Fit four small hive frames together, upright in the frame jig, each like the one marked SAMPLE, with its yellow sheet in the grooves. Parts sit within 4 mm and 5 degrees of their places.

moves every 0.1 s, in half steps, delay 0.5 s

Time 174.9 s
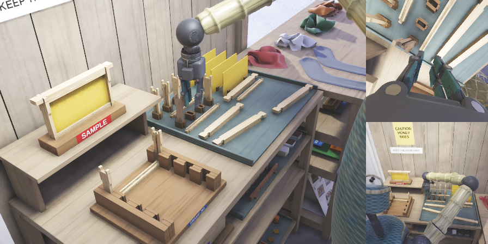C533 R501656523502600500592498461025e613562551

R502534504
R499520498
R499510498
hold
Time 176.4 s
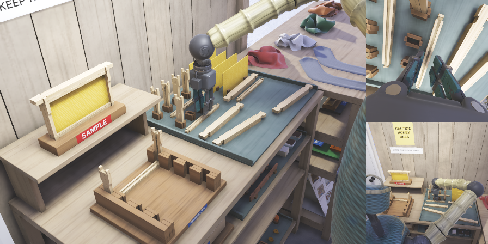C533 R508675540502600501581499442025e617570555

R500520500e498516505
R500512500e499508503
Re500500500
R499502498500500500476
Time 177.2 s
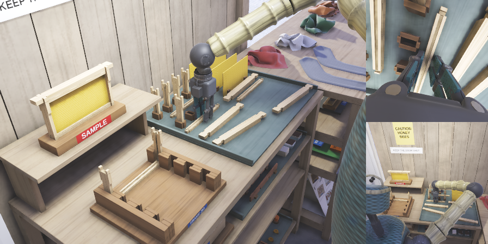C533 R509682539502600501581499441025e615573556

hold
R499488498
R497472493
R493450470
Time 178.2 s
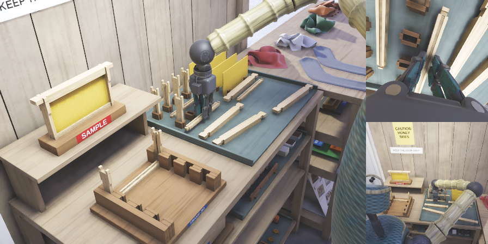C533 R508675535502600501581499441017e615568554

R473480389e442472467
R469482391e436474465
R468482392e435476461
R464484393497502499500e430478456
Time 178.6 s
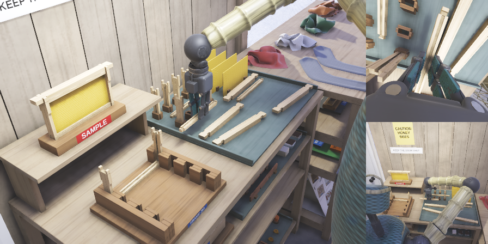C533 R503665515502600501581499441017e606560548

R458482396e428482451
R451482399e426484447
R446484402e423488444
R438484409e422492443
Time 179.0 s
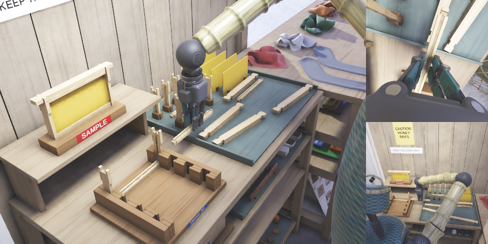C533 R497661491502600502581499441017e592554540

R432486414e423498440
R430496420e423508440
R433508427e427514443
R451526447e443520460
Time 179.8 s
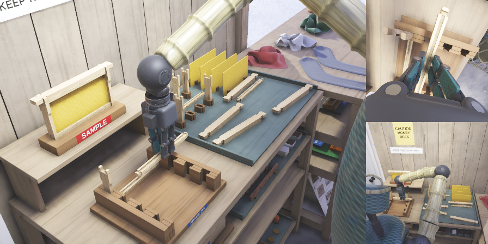C533 R473656451503600501580498441017e559551514

R502508499e498504501
hold
hold
R500500500
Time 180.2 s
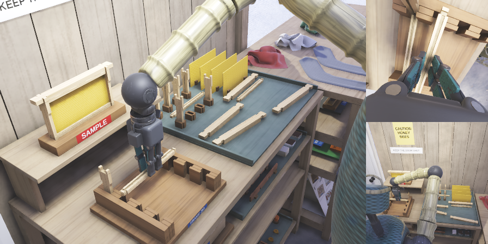C533 R467663445502600501580499441017e553556511

hold
R500502500
hold
hold
hold
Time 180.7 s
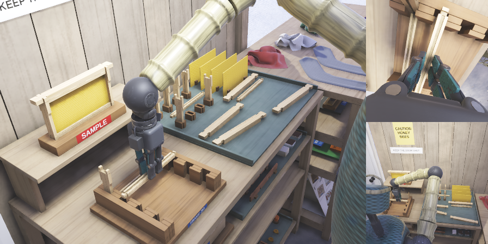C533 R467665445502600501580499441017e553556511

R500500500
R497500499
hold
R497502499
R499506498
R500512500
R500518500
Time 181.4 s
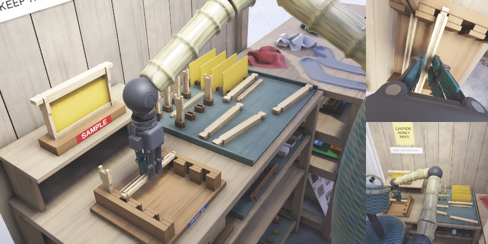C533 R467665445502600501580499441017e552556511

R500524500
R500536500e490518502
R499544498e486524502
R500538500e487520499
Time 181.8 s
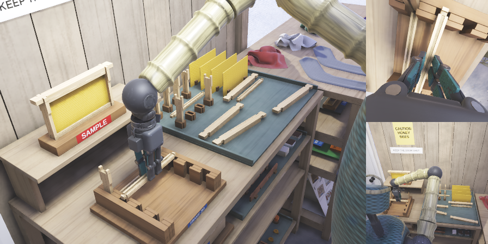C533 R467667445502600501580499441017e552557511

R500528500e491514500
R500518500
R500514500
R500508500
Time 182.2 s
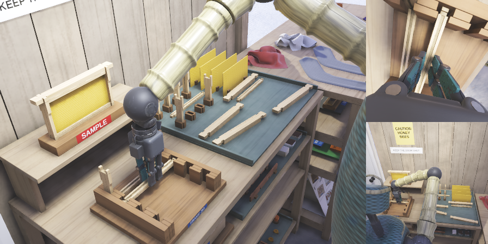C533 R467674445502600501580499441017e549561511

hold
hold
R500502500500500500516
hold
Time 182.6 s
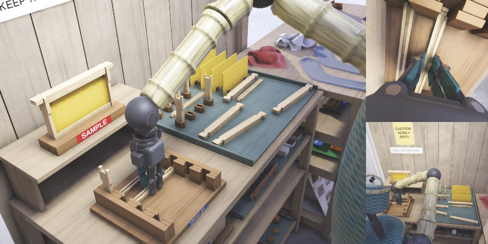C533 R467679445502600501581499441017e548563511

hold
hold
R501492497
R501480497
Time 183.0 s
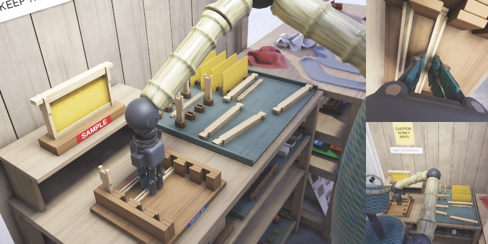C533 R467679445502600501581499441018e548563511

R507462506
R520442515e538468521
R542434530e557464536
R562444547e573462546
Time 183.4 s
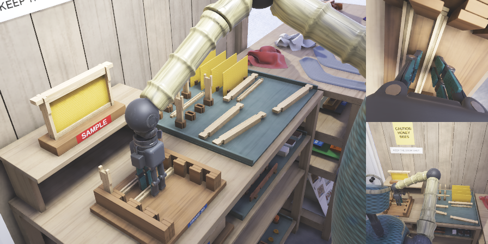C533 R467679445502600501581499441034e548563511

R576458558e585464554
R583470564500498500500e589472557
R584478566e590480556
R583484568e592486555
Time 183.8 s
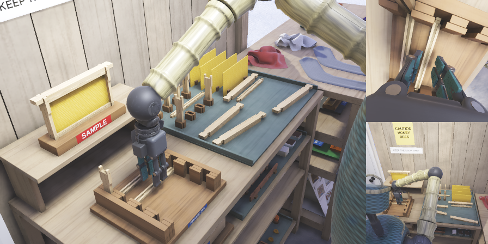C533 R471668448502600501580499441034e555557515

R582488571e596492554
R578486577e599494550
R571486582e598502549
R564486585e597508547
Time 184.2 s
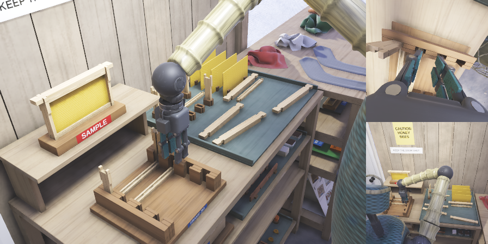C533 R488661462501600501581500441034e574550526

R557490591e597512542
R551488596500500500500e598514538
R547486597e593518533
R542486600e586520527
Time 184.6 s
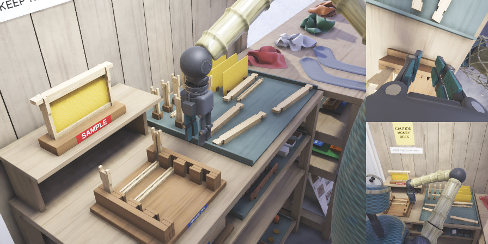C533 R505657478501600501581500441034e596549538

R536486602e580522524
R533486604e572524520
R530488607e569524518
R529488605e561524515
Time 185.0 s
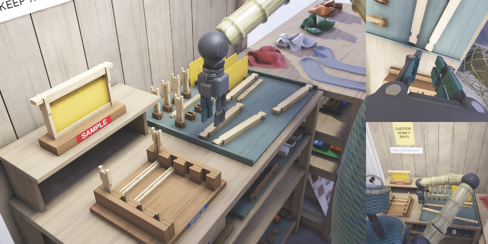C533 R516655498500600500581499441034e617553547

R526486604e555522511
R527486606e552522510
R527488606e547522508
R527486606e543522507
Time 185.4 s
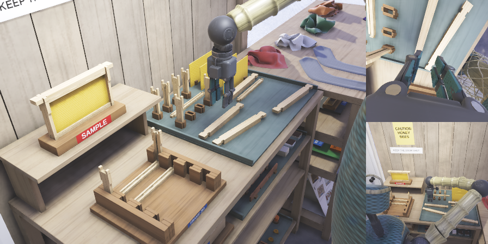C533 R524652521501600499581499441034e634558552

R526486604504500500500e537520505
R526486604e532518503
R528486603e526516504
R526486604e521516504
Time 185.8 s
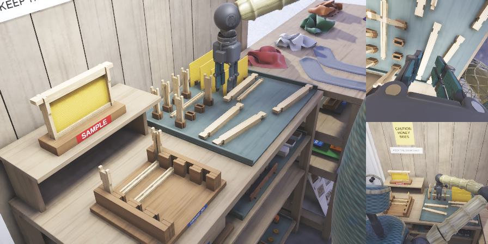C533 R530649543501600499581499441034e646563554

R526488604e515516504
R527492606
R526496604
R527502600
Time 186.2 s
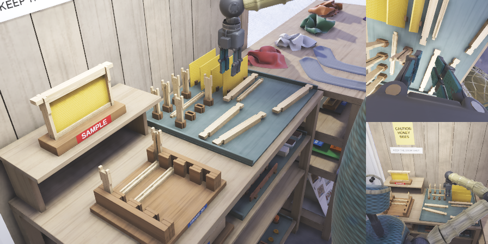C533 R536646566501600500581499442034e654568555

R522514584e496516506
R515530559e497522508
R507536532
R502530510
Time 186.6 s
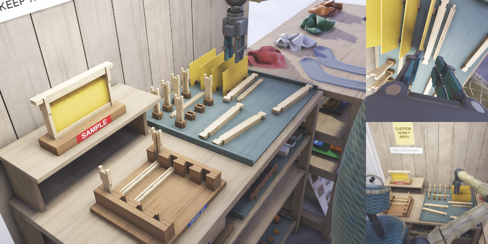C533 R542644588501600499581499442034e656571556

R500516500
R499508498
R499504498
hold
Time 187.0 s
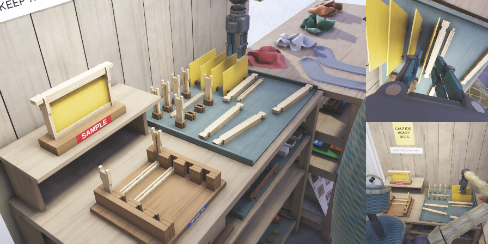C533 R545649602501600499581499441034e656575558

hold
hold
hold
hold
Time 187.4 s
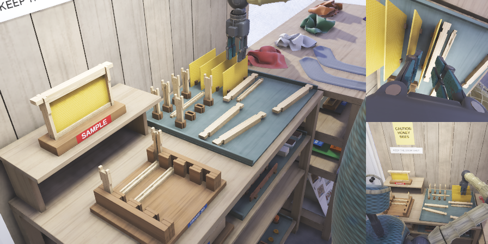C533 R545652602501600500581499441034e656575558

R499498498
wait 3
R502506499
R507516501
R509532500
R507540501
R504536500
R502524499
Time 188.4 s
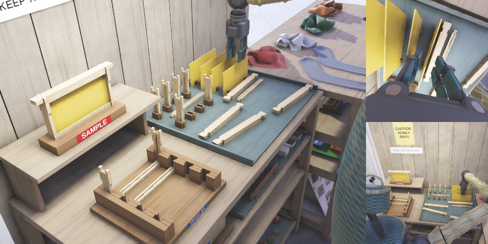C533 R546653602501600500581499441034e656575558

R499512498
hold
hold
R499498498500502500466
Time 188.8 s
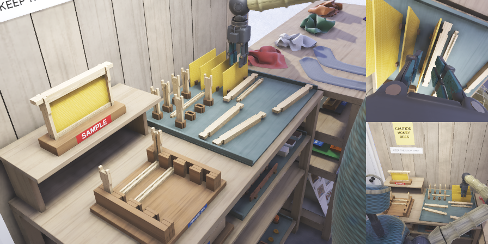C533 R547660603501600500581499441034e656578558

hold
hold
hold
hold
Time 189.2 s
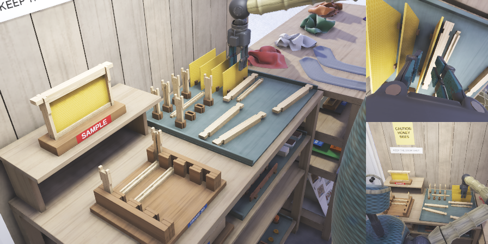C533 R547662603501600500581499441034e656578559

hold
hold
hold
R499486498e504502500
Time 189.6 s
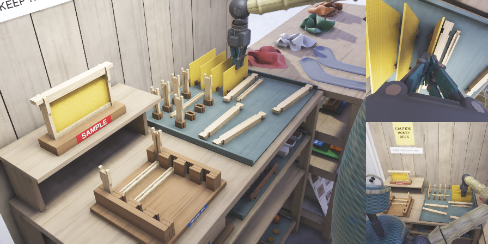C533 R547662603501600500581499441002e656578559

R499468498e508500499
R498444496
R495422489
R487408471
R478410451
R468430427e489468490
R459452411e483474492
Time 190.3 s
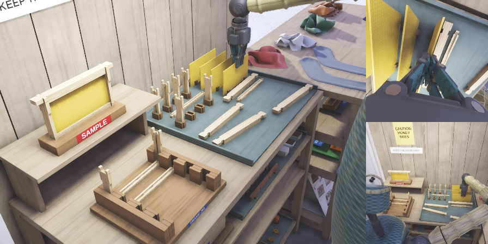C533 R547658603501600500581499441002e657577558

R455472404e477474493
R451482399e471472493
R452488397e466472493
R452486397e463470490
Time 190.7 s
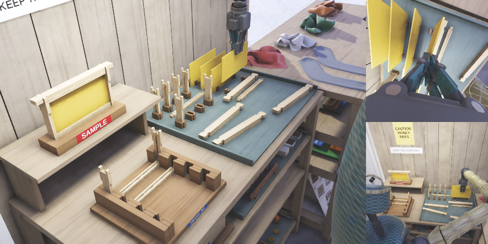C533 R544639595500600501581500441002e657569556

R453484398e460472489
R451484399e456470489
R450486397e450468487
R453486398e447468484
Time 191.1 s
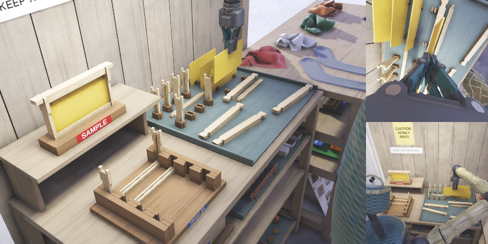C533 R534634575501600501580500441002e651563554

R453486398499498498500e444470483
R453484398e441468480
R451486399498500501500e440468478
R449486400e437468475
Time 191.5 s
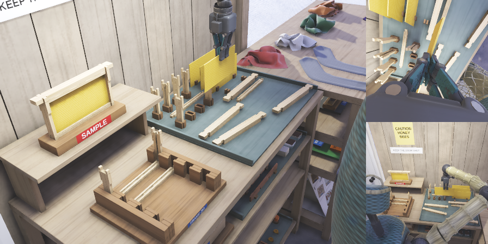C533 R524631553501600501580500441002e641556551

R448486403e433470473
R444486402e429470468
R443486405e426472465
R441486406e422474462
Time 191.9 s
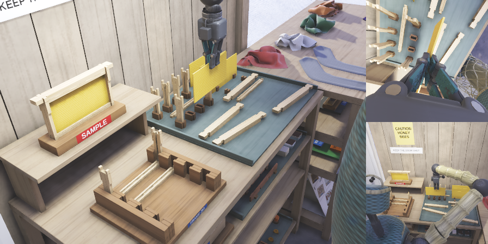C533 R514628531502600501581499441002e629549546

R439486407e421478459
R436488410500500500500e420480457
R433488414e418484453
R430486415e419486450
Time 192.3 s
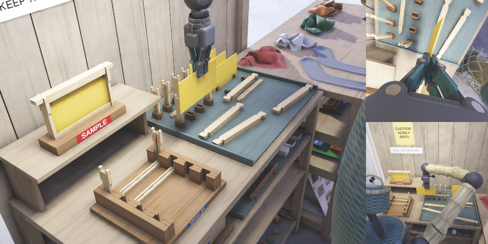C533 R502625510502600501581499441002e613542539

R429486418e417490447
R427486419e419492446
R425490419e418498442
R423494420500500500500e419502440
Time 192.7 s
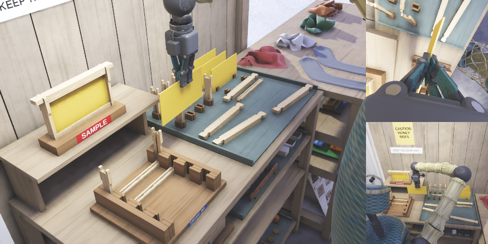C533 R489622491502600502581499441002e596537529

R425502424e421508439
R432512430e427512445
R454528450
R475538474
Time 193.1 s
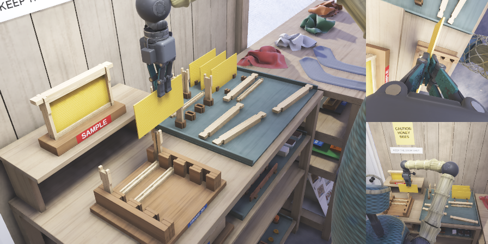C533 R473619472502600502581499441002e578536517

R491536491
R499528498
R500516500
R500506500
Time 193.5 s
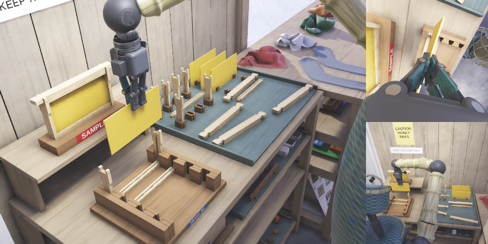C533 R458621456503600502581499441002e562538505

hold
hold
hold
R500500500
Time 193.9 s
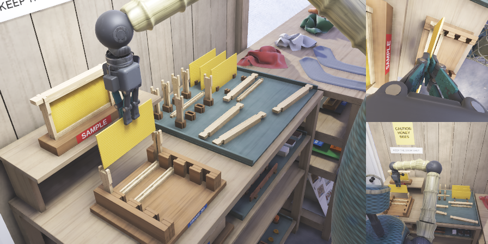C533 R456628454502600502581499441002e560540505

R501500502
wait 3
R502500499
R503500501499500503500
hold
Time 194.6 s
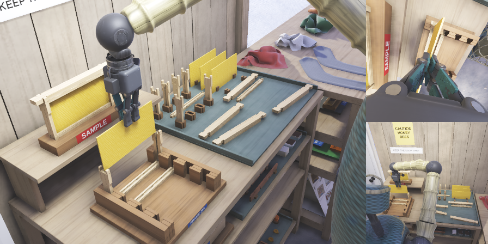C533 R456629455502600502581499441002e560540505

R503500501
R502508499498500501500
R500514500
R500518500e494512507
R500518500
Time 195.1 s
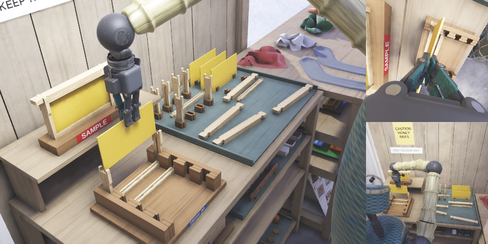C533 R456629455501600502581500441002e560540506

R500512500
R500506500
hold
hold
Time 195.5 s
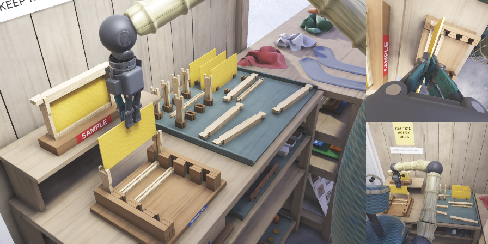C533 R457631455501600501581500441002e560541507

hold
R501508497
R501522497
R500538500
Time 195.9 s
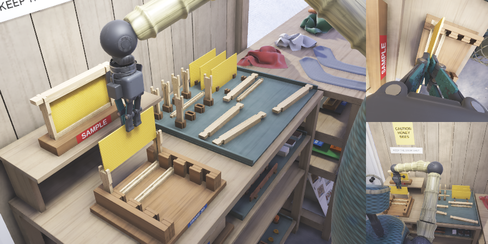C533 R457633455501600501581500441002e560542507

R498548501e487522506
R500554500e485524506
R502556499e485524505
R502554499e486522504
R499548498e486520502
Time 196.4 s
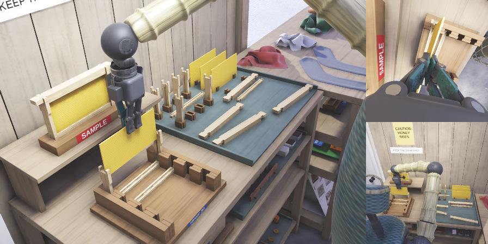C533 R457636455501600501581500441002e558544507

R499538498
R500526500
R500518500
R500514500
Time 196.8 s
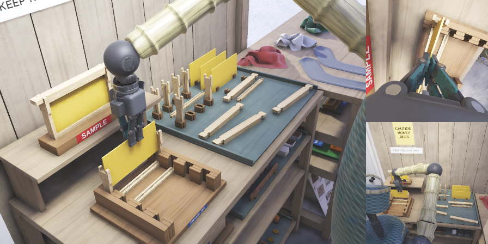C533 R457648455501600501581500441002e555549508

hold
hold
R500506500500500500526
hold
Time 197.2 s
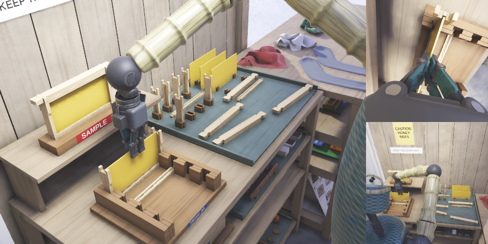C533 R457656455501600501581500441002e553551508

hold
hold
R502490499
R500480500
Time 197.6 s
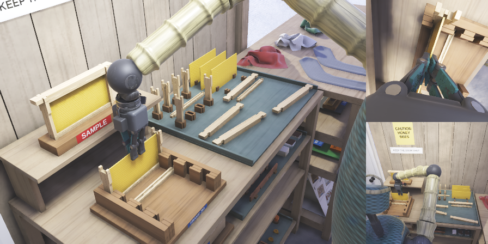C533 R457657455501600501581500441003e553552508

R504460505e516486506
R513438514e530476513
R530432533e548468525
R549442557e566470541
